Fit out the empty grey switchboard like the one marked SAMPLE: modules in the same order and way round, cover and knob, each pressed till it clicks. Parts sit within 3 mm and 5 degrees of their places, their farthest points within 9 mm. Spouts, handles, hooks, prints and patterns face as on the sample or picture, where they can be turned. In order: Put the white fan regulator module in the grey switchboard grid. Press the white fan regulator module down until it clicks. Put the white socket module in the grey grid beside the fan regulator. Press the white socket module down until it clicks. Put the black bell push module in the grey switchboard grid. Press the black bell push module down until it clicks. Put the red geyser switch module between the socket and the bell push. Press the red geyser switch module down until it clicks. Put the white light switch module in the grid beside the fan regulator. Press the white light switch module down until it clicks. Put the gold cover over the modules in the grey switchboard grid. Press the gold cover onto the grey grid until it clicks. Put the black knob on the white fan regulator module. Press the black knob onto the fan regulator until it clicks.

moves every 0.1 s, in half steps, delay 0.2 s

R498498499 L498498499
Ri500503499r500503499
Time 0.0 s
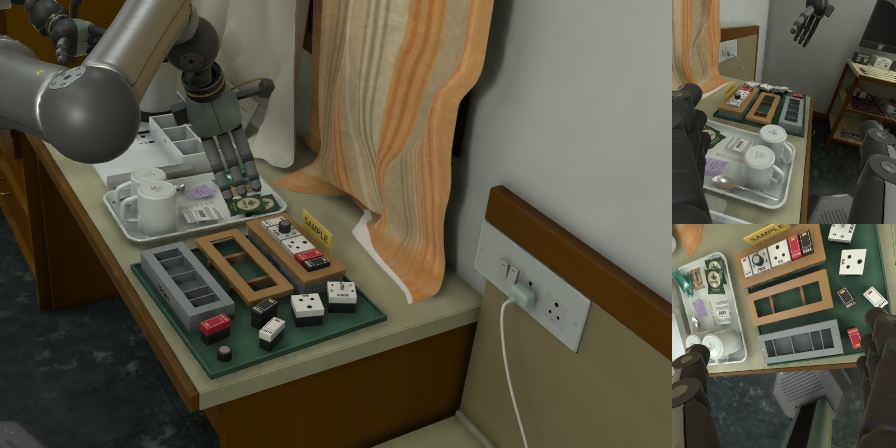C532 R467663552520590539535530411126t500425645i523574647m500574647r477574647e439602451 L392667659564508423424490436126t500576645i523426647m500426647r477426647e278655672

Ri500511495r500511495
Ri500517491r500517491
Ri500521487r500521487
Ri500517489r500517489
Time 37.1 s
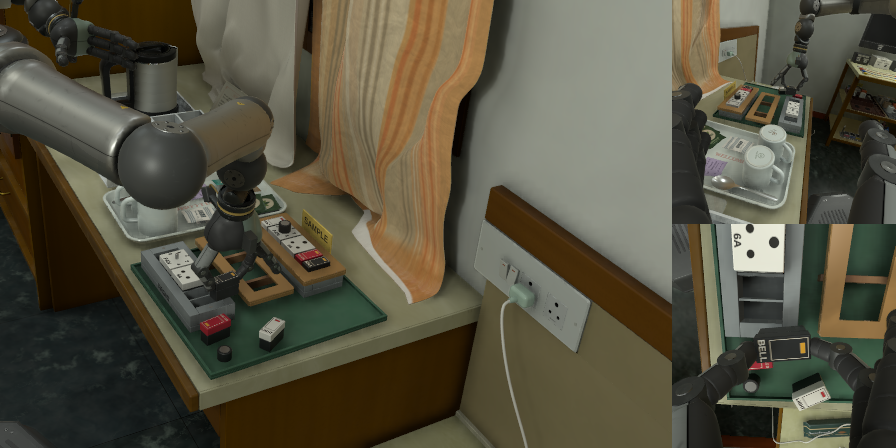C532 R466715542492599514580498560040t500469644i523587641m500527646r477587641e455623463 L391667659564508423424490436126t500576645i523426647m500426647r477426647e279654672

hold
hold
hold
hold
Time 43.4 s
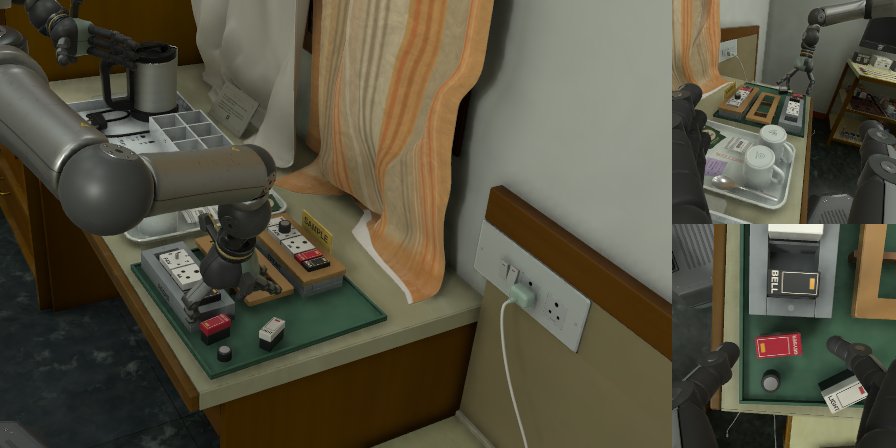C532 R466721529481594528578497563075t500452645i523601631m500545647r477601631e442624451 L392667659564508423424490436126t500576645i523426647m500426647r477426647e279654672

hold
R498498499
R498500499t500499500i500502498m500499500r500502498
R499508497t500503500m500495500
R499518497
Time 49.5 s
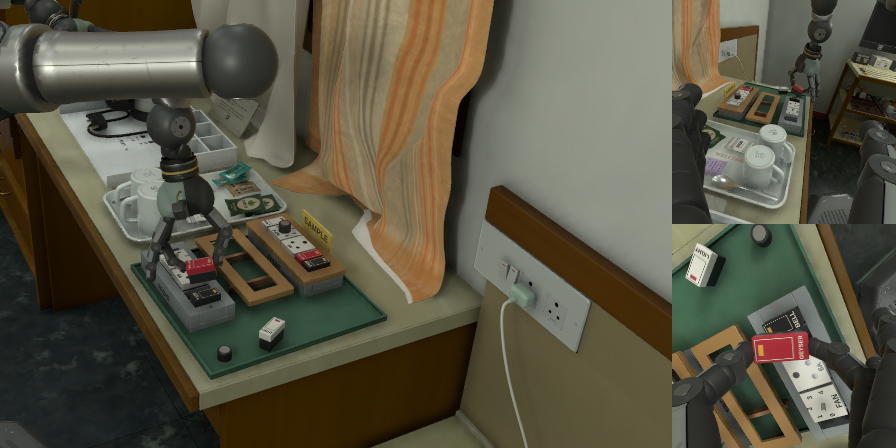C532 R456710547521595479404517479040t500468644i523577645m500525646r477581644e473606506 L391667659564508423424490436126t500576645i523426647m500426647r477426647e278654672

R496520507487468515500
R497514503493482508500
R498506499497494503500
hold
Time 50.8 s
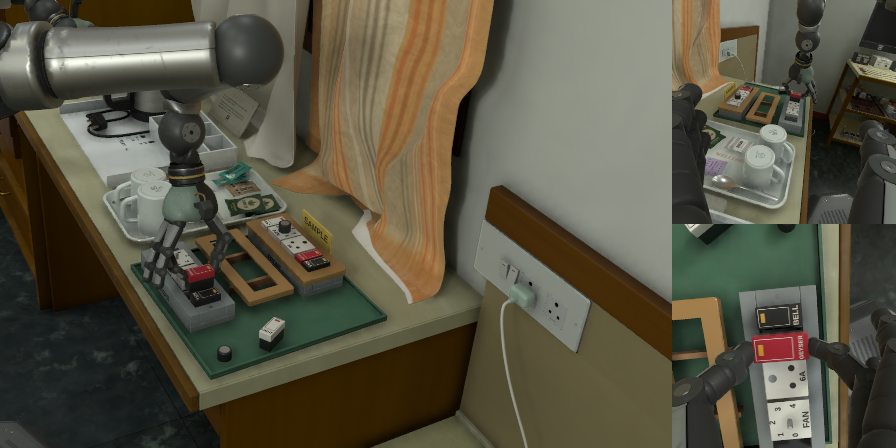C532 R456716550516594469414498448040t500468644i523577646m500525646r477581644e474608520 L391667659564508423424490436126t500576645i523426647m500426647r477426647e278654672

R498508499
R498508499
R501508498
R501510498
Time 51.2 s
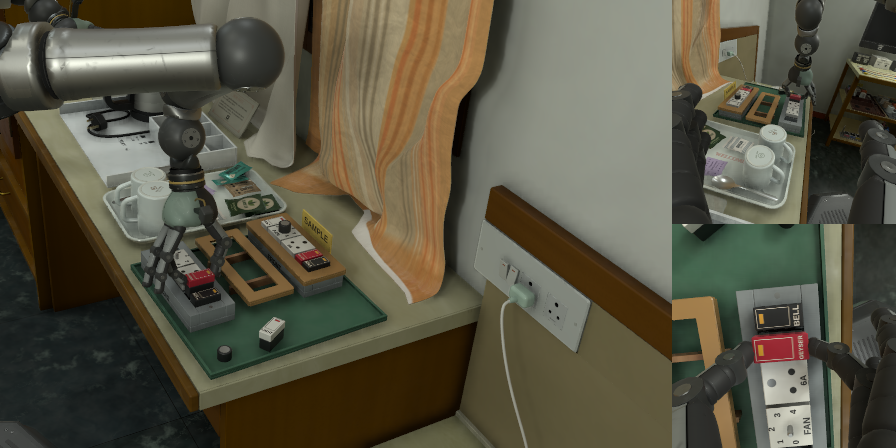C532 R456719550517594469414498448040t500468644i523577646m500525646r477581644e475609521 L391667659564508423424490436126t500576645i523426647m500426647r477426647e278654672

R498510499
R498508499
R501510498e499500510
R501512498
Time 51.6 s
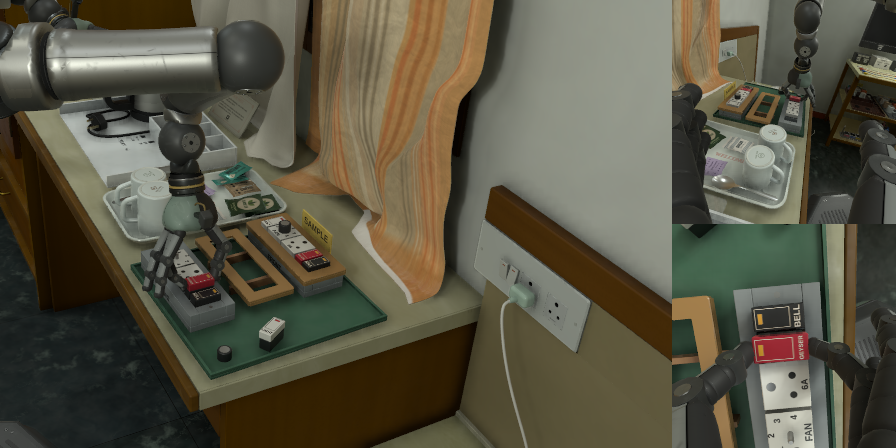C532 R456721550517594469414498448040t500468644i523577646m500525646r477581644e475610522 L391667659564508423424490436126t500576645i523426647m500426647r477426647e278654672

R501512498
R501512498
hold
R501500498
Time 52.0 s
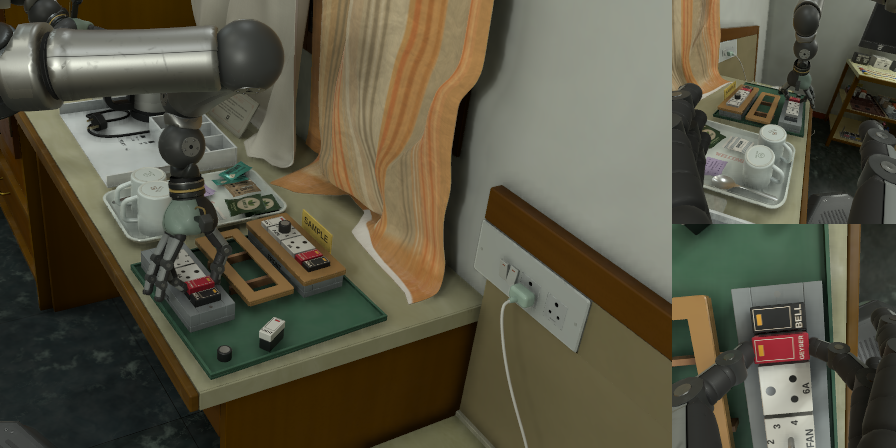C532 R456723550517594469415498448040t500468644i523577646m500526646r477581644e475611523 L391667659564508423424490436126t500576645i523426647m500426647r477426647e278654672

hold
hold
hold
hold
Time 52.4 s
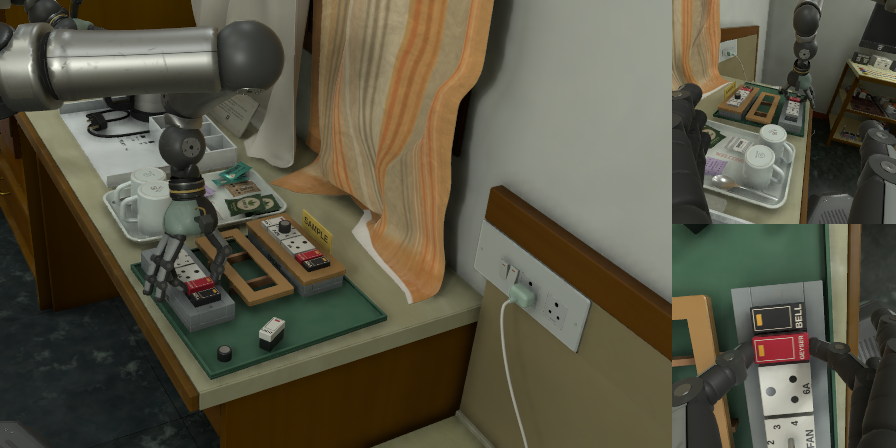C532 R456723550517594469415498448040t500468644i523577646m500526646r477581644e475611523 L391667659564508423424490436126t500576645i523426647m500426647r477426647e278654672

hold
Rt500531489m500454475r500499500
R498498499t500516496m500475491
Rt500499500m500499500r500501500
R501498498m500501500r500501500
hold
Rt500499500m500499500
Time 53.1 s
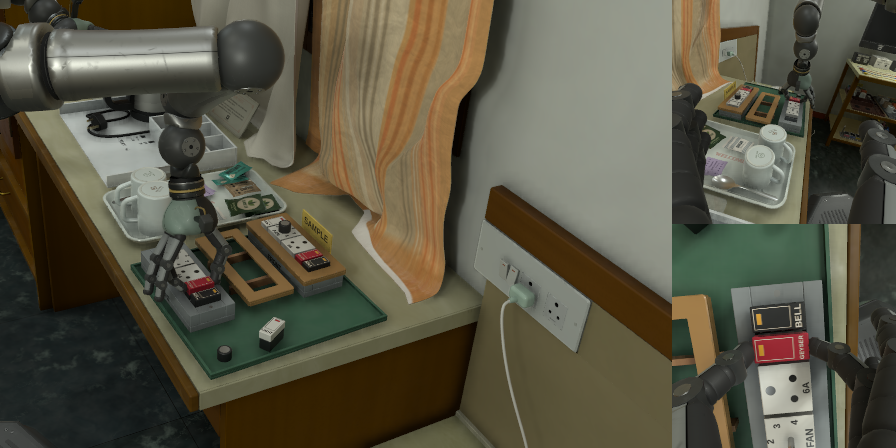C532 R456722550517594469415498448041t500468644i523577646m500526646r477580644e475611523 L391667659564508423424490436126t500576645i523426647m500426647r477426647e278654672

R499498497m500499500
R498494499499500502500t500495500i500503499m500504500r500502499
R498488499498500506500t500492500i500514492m500510499r500511493
R499482497495500509500t500492500i500515491r500512493
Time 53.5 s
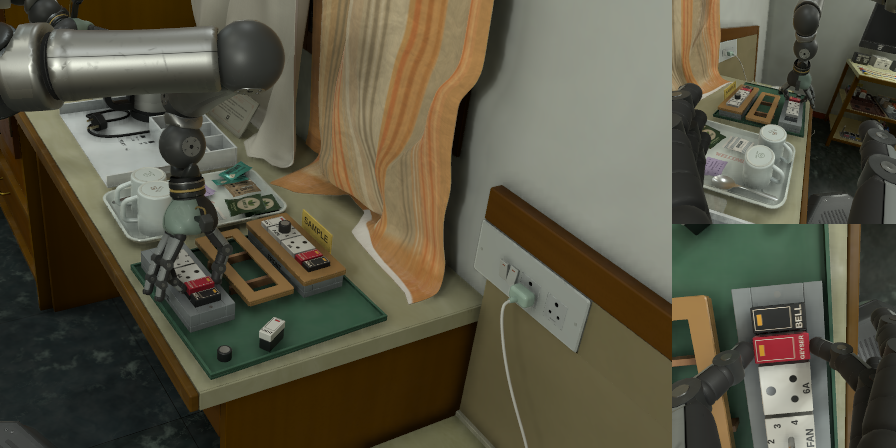C532 R456722550516594469414498448046t500465644i523578645m500529647r477581644e475611523 L391667659564508423424490436126t500576645i523426647m500426647r477426647e278654672

R495478496492498512500t500496501i500514492m500506500r500512492
R486476491493498515500t500500501i500513491m500501500r500511492
R477480486493500515500t500502500i500510492r500505496
R474488483494500513500t500503500i500507494r500505496
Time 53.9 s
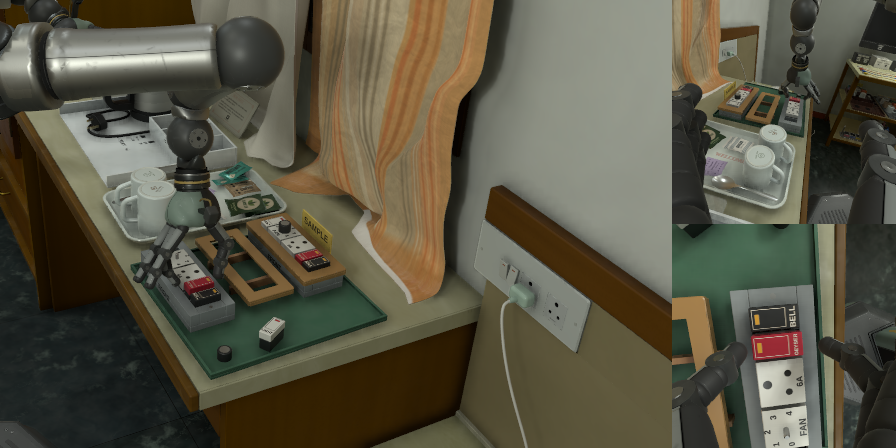C532 R455718550509593465415489448062t500458645i523594636m500538646r477594637e475609522 L391667659564508423424490436126t500576645i523426647m500426647r477426647e278654672

R476496484495500509500r500504496
R485504489496500505500r500505496
R494510494
R497516497
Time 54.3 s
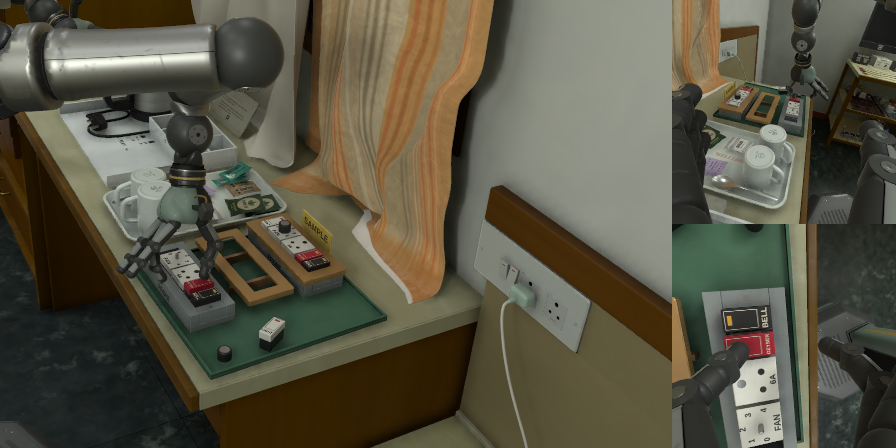C532 R450716546502592461417480449059t500461645i523602630m500537646r477599632e474609520 L391667659564508423424490436126t500576645i523426647m500426647r477426647e278654672

R497520495
R497522495
R498522493
R497522495
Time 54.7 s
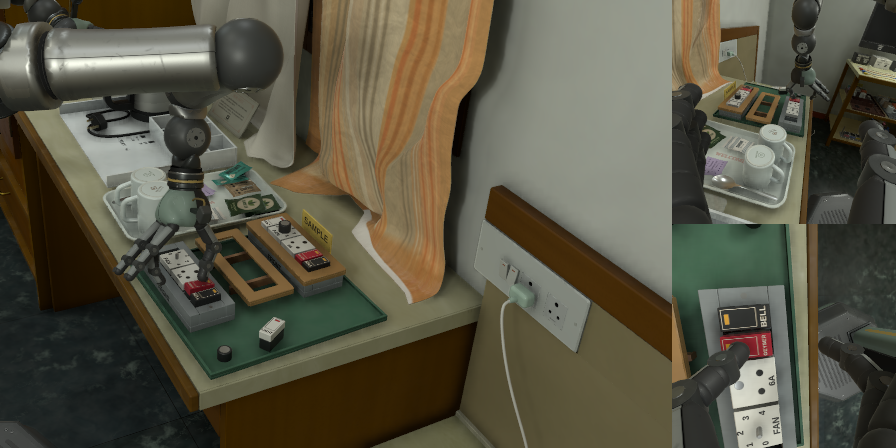C532 R450718547503592462417481448059t500461644i523602629m500537646r477602629e475609521 L391667660564507423424490436126t500576645i523426647m500426647r477426647e278654672

R497524495t500498502
R496524494t500497502
Rt500495503
Rt500494503
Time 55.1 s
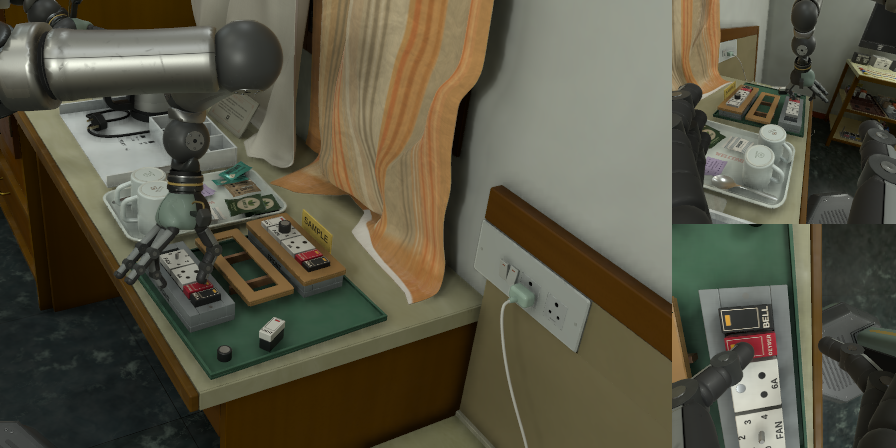C532 R450719547504593462416483448054t500465643i523602629m500537646r477602629e475610521 L391667659564507423424490436126t500576645i523426647m500426647r477426647e278654672

Rt500493503
R494520492t500491503m500501500
R494510492t500486503m500504500
R496498492t500481502m500507500
R503490491496498505500t500480501m500507500
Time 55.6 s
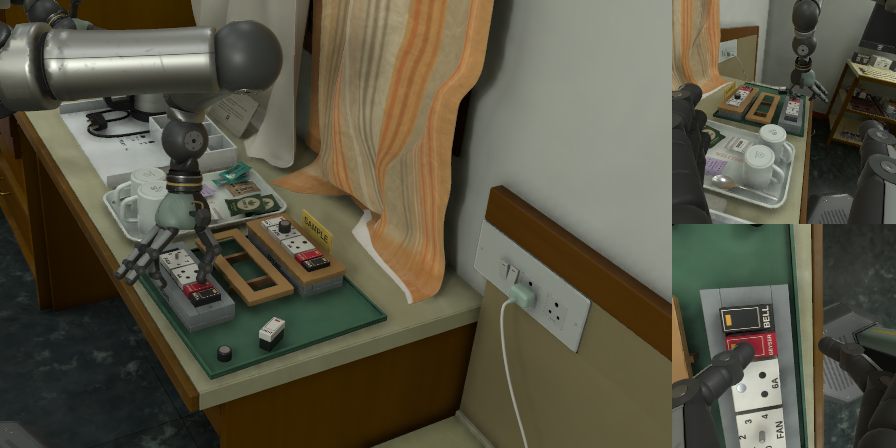C532 R450719547505593463416484448054t500465644i523602629m500537646r477602629e475610521 L391667659564507423424490436126t500576645i523426647m500426647r477426647e278654672

R514486490499494502500t500481500e499484489
R532484481501486496500t500491499
R554484471505478491500t500503499
R571492462506470487500t500508499
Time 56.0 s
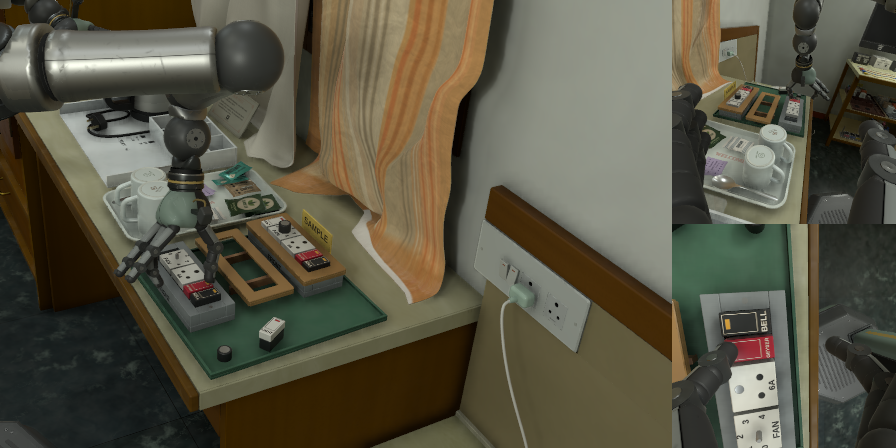C532 R451717545504592462417481447079t500448646i523602629m500544646r477602629e475609519 L392667660564508423424490436126t500576645i523426647m500426647r477426647e278654672

R586498455506464483500
R593506453504460480500t500505500
R593514455502462480500e484520421
R580524461499468483500e484528434
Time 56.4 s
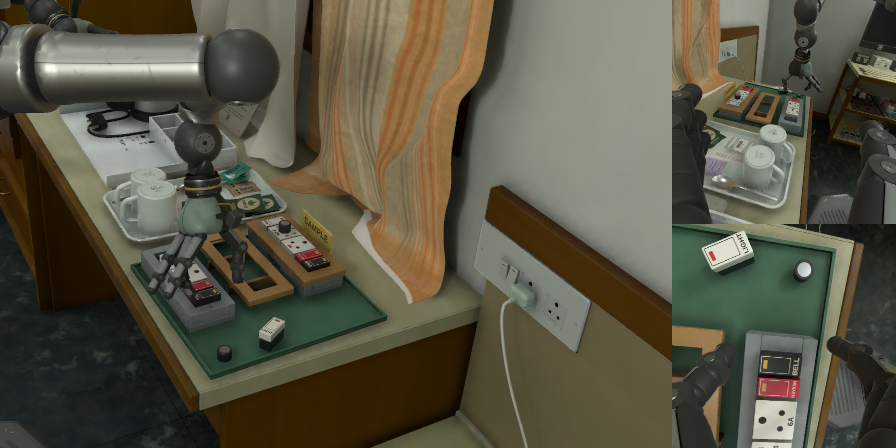C532 R467715538519593468429490430076t500451645i523602629m500545646r477602629e473609505 L391667659564508423424490436126t500576645i523426647m500426647r477426647e278654672

R564528471501474485500e485538444
R543520478499482489500e488530460
R521510488500490494500e496518482
R506504496e499508496
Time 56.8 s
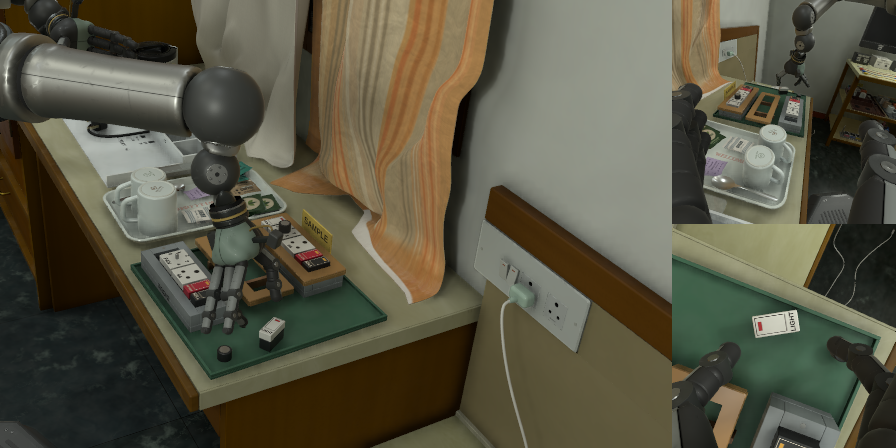C532 R485720530537589475448497414074t500453645i523602629m500545646r477602629e469616488 L392667659564508423424490436126t500576645i523426647m500426647r477426647e278654672

R500500500501500498500
hold
hold
hold
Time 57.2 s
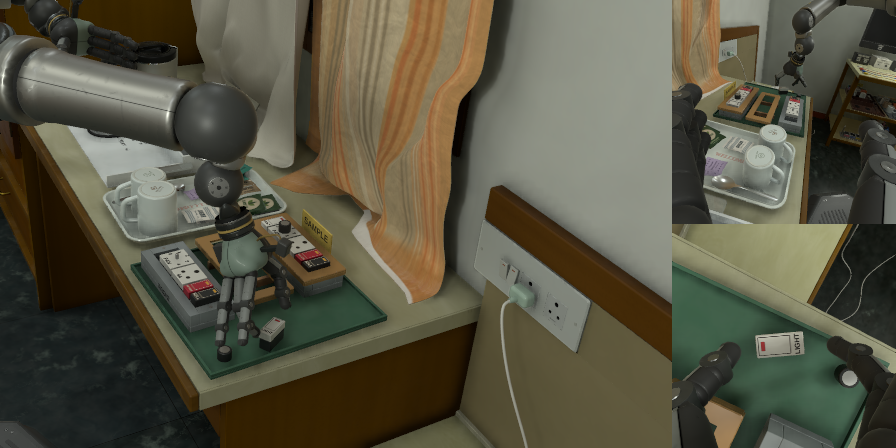C532 R488721528540588476452498412074t500453645i523602629m500545646r477602629e468618485 L392667659564508423424490436126t500576645i523426647m500426647r477426647e278654672

hold
hold
R498500499
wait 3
R502508501500498500500t500501500m500496501
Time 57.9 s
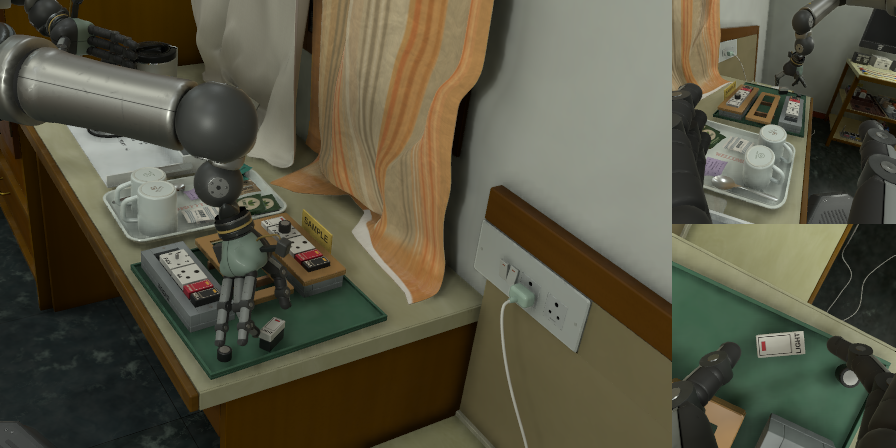C532 R488722528540588476452498412074t500453645i523602629m500545646r477602629e468618485 L392667659564508423424490436126t500576645i523426647m500426647r477426647e278654672

R504518501500496500500t500503500m500495501
R503522499m500495500e503510505
R501522498500498500500t500503500m500495500e501516503
R499516497t500504500m500495500e503512503
R498506499t500504500m500495500e503506503
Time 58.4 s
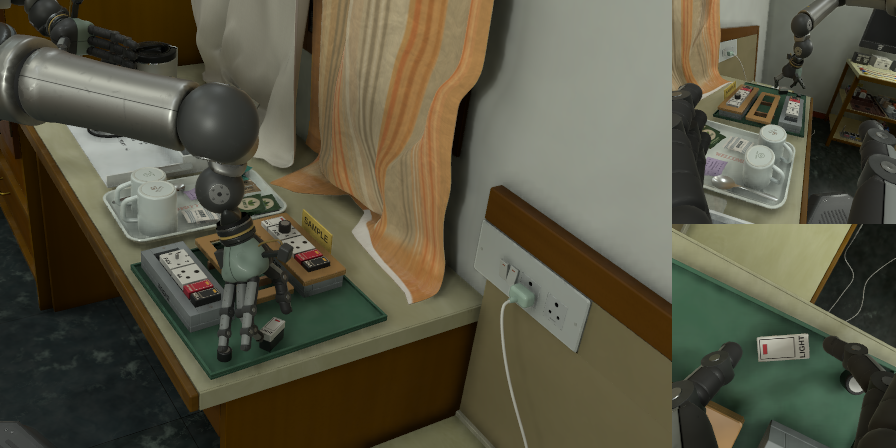C532 R488725529541588477454498411069t500455645i523602629m500541647r477602629e469619486 L392667659564508423424490436126t500576645i523426647m500426647r477426647e278654672

Rt500504500m500495500e502504501
R498500499t500505500m500495500
Rt500505500m500495500
Rt500505500m500495500
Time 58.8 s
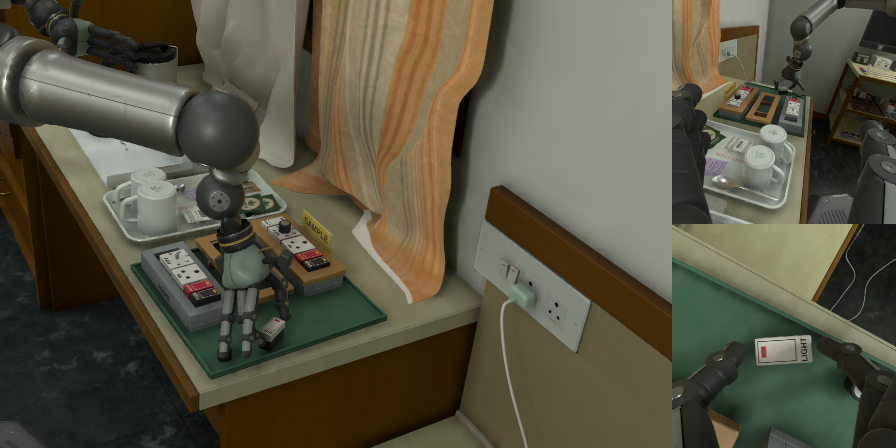C532 R489727529541588477454498411060t500458645i523602629m500535647r477602629e469621486 L392667659564508423424490436126t500576645i523426647m500426647r477426647e278654672

Rt500505500m500495500
Rt500505500m500494500
Rt500505500m500494500
Rt500505500m500494500
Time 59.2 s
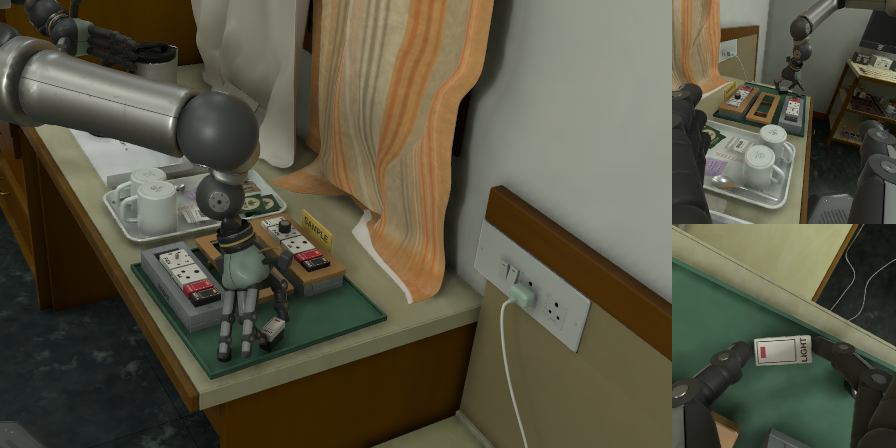C532 R489728529541588477454498411049t500463645i523602629m500530647r477602629e469621486 L392667659564508423424490436126t500576645i523426647m500426647r477426647e278654672

Rt500507499i500499501m500489497r500499501
Rt500520494i500495504m500471488r500496503
Rt500531488i500494505m500456476r500494505
R498494499t500534486i500494505m500454473r500494505
R498486499t500534486i500494505m500452473r500494505
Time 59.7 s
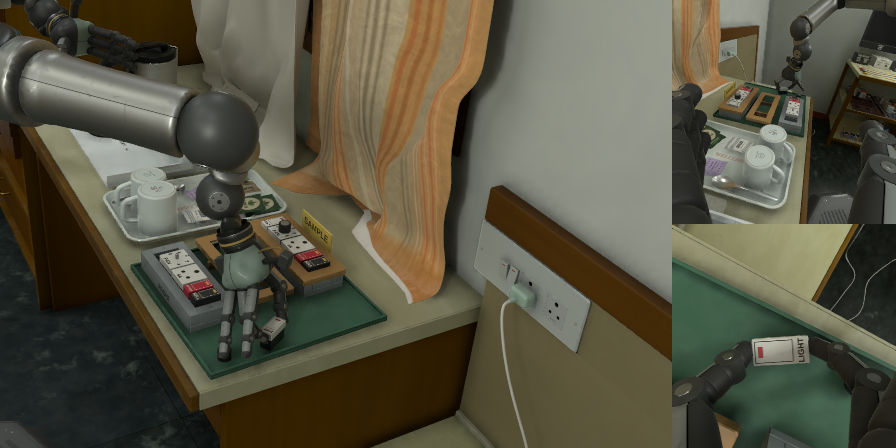C532 R489728529541588477454498411043t500466645i523602630m500527647r477602630e469621486 L392667659564508423424490436126t500576645i523426647m500426647r477426647e278654672

R498470499i500494505r500494505
R494456500t500533487i500493505r500493505
R484450511500504500500i500494504m500452473e504476512 Le504500501
R475448523500506500500e515452543
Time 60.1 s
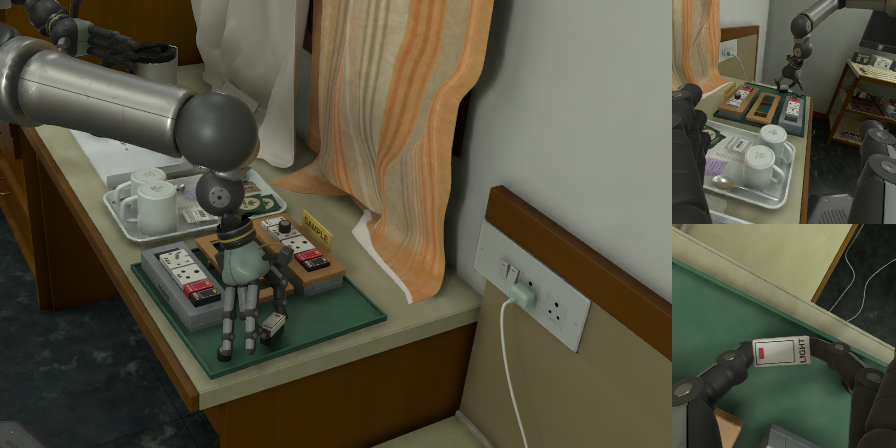C532 R489725529541588477454498411040t500468644i523594636m500526646r477594636e468621484 L392667659564508423424490436126t500576645i523426647m500426647r477426647e278654672

R465448537500510500500i500497502r500496502e522430575
R448454550499516502500i500496502r500496502e524422607
R434468560497522501500r500496502e522436631
R425484568497524501500r500495503e515454646
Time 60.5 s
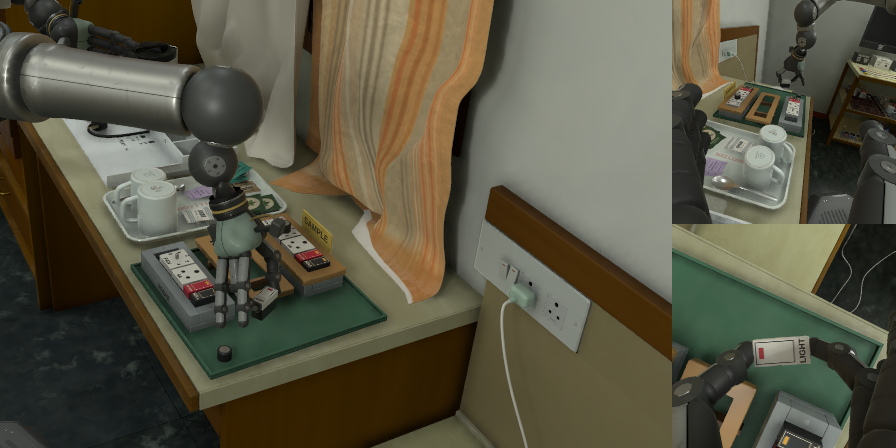C532 R484714534540589477450499413040t500468644i523588640m500526646r477588640e470611492 L392667659564508423424490436126t500576645i523426647m500426647r477426647e278654672

R421494573499524502500i500497502r500495502e501464650
R423498574499522502500i500496502r500496502e486466645
R423498574499522502500e473472641
R424498572499524502500i500499500r500497501e463474627
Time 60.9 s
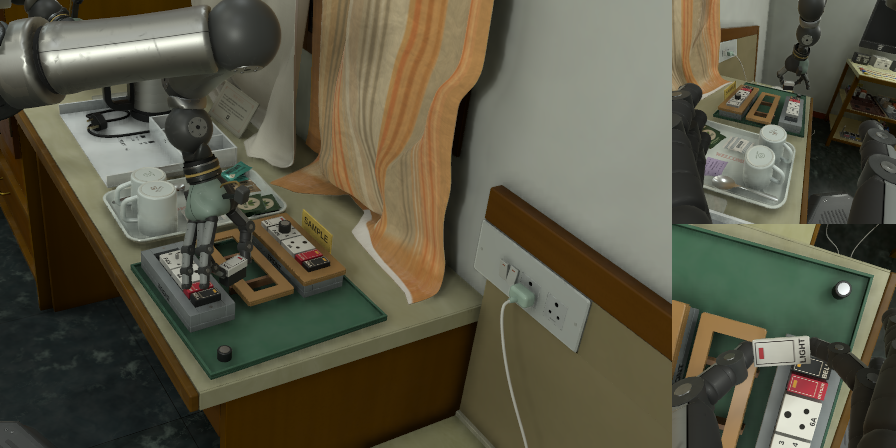C532 R469709548535589470436499423040t500468644i523584642m500526646r477583643e473600522 L392667660564508423424490436126t500576645i523426647m500426647r477426647e278654672

R424502572499524502500i500499500e457482618
R426506570498522499500i500498501e459502604
R434514567498520499500e465520587
R444522555500518500500e469528570
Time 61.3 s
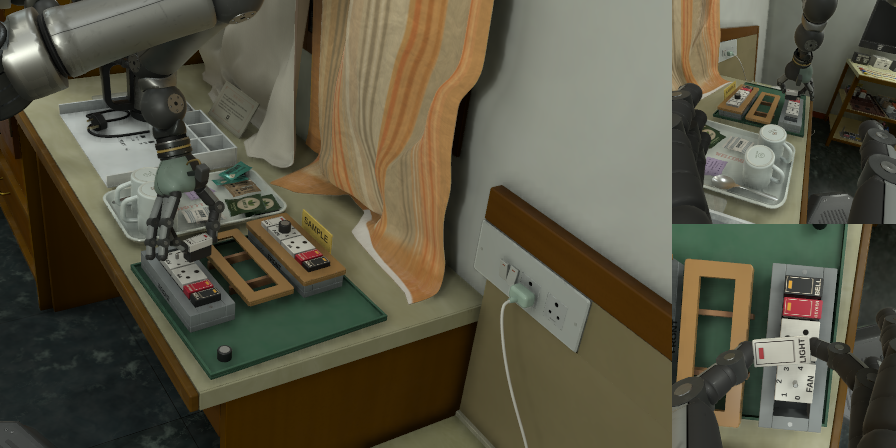C532 R452710565529589464424499435040t500468644i523581644m500526646r477578645e465594551 L391667659564508423424490436126t500576645i523426647m500426647r477426647e278654672

R460520537500512500500
R477514518499506502500
R491508508
hold
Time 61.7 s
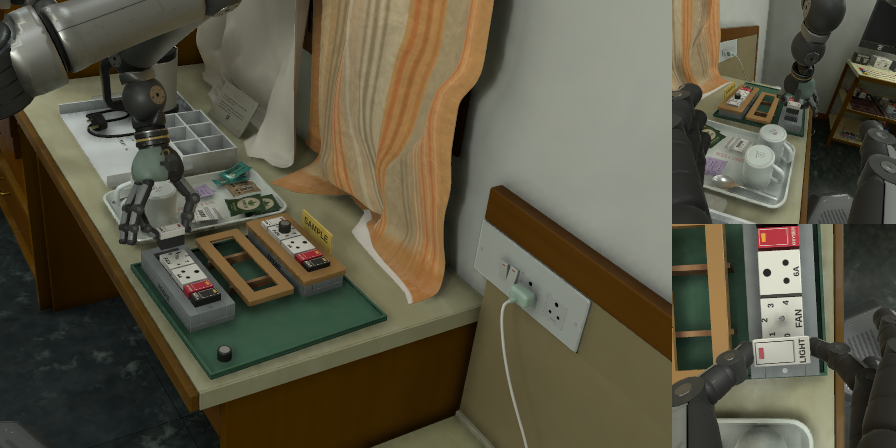C532 R440713576525588460416499445040t500468644i523579645m500526646r477578645e458599567 L391667660564507423424490436126t500576645i523426647m500426647r477426647e278654672

hold
hold
hold
hold
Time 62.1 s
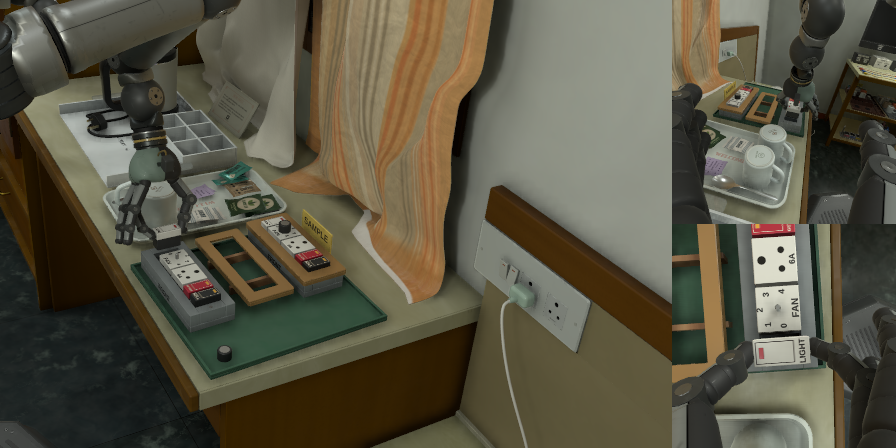C532 R438715578524588460416498446040t500468644i523579645m500526646r477578645e457600568 L391667659564508423424490436126t500576645i523426647m500426647r477426647e278654672

R502498494
hold
hold
hold
R501502498501502498500
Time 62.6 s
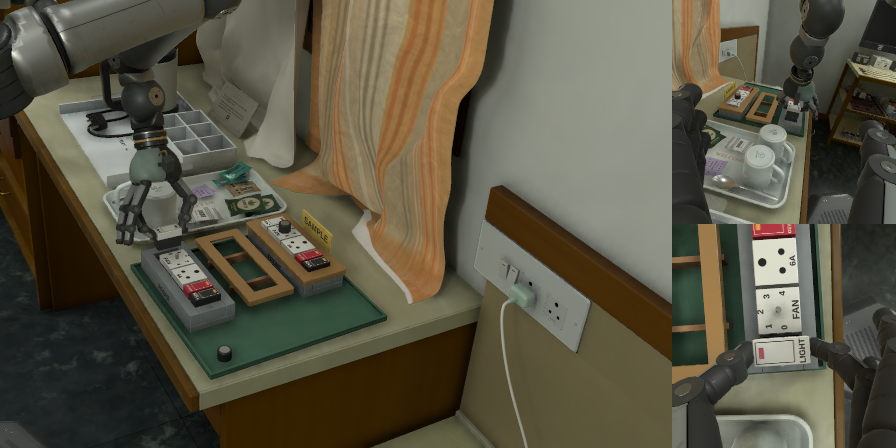C532 R438715578524588460416498446040t500468644i523579645m500526646r477578645e457600568 L391667660564508423424490436126t500576645i523426647m500426647r477426647e278654672

R503506499
R503508499
R503510499
R501510498
R501508498
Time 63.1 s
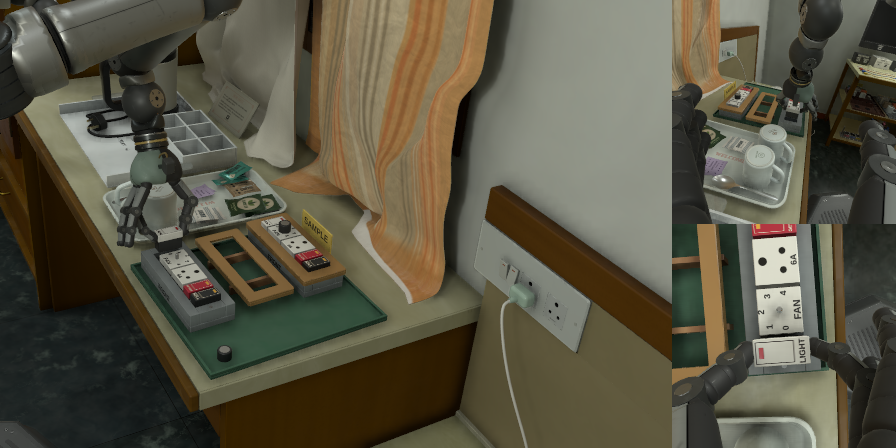C532 R439716578524588459415499447040t500468644i523579645m500526646r477578645e457601568 L391667660564507423424490436126t500576645i523426647m500426647r477426647e278654672

R501508498
R499510497
R499510497
R501508498
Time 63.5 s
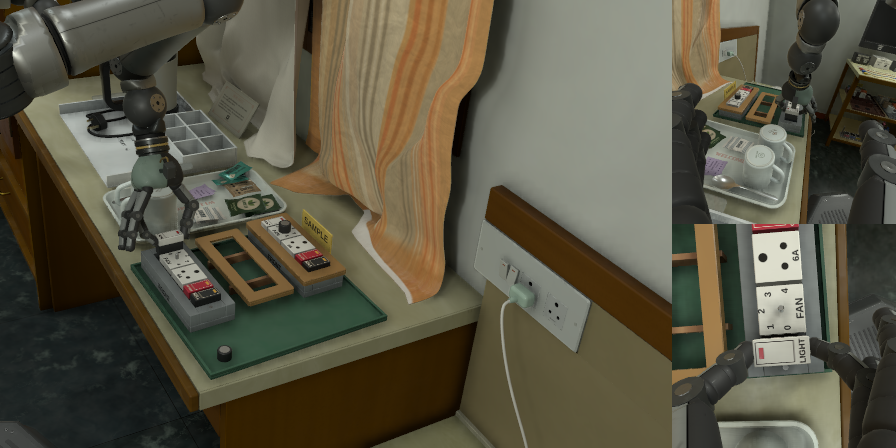C532 R439718578524588460415499447040t500468644i523579645m500526646r477578645e458603569 L391667660564507423424490436126t500576645i523426647m500426647r477426647e278654672

R501508498
R501510498
R501510498
R501510498
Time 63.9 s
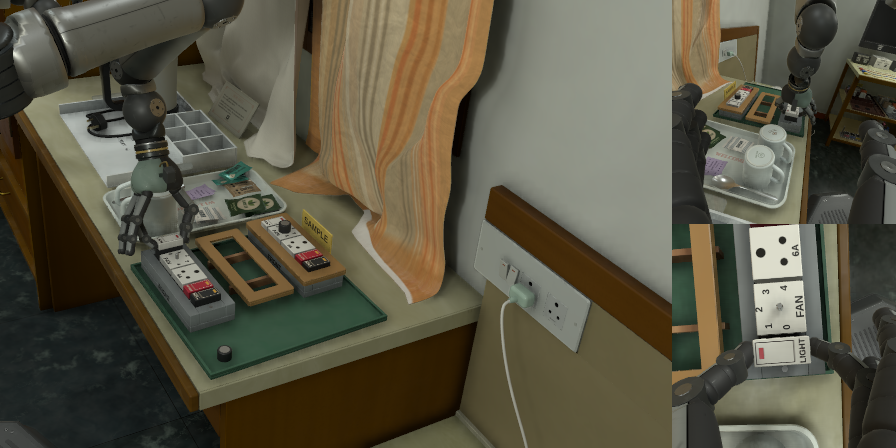C532 R439720578524588460415499447040t500468644i523579645m500526646r477578645e457605570 L391667659564507423424490436126t500576645i523426647m500426647r477426647e278654672

R501512498
R501512496
R501508496
R501506498
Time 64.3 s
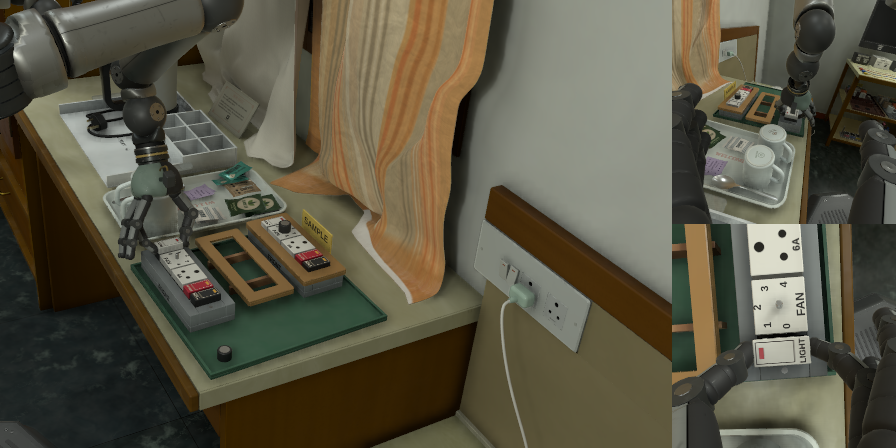C532 R439723578524588460415499447040t500468644i523579645m500526646r477578645e457606570 L391667660564507423424490436126t500576645i523426647m500426647r477426647e278654672

hold
hold
R501502496t500525492m500461482
R501500496t500509498m500486496
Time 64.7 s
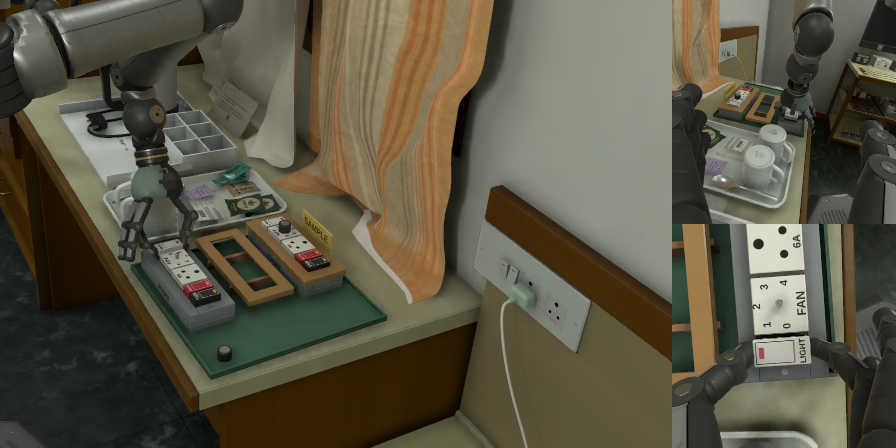C532 R439723578524588460415499447040t500468644i523579645m500526646r477578645e457607571 L391667660564507423424490436126t500576645i523426647m500426647r477426647e278654672

Rt500499500m500500501
hold
Rt500499500m500499500
R501500496499500502500t500499500m500499499
R501494498499500504500t500497500m500501499
R501488498498500506500t500493500i500508496m500508499r500508496
R499480497495500509500t500491500i500514492m500510499r500514492
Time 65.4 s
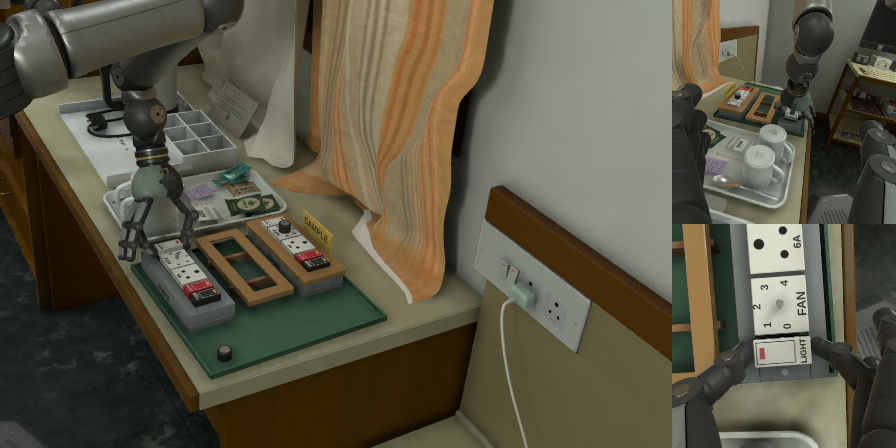C532 R439723578524588460415499447045t500467644i523579645m500529647r477578645e457607570 L391667660564507423424490436126t500576645i523426647m500426647r477426647e278654672

R493474496492500512500t500495501i500514492m500507500r500514492
R486474491491500514500t500499500i500512492r500513492
R478478484491500514500t500502500i500509493r500510493
R474488483494500513500t500502500i500508493m500499500r500509494
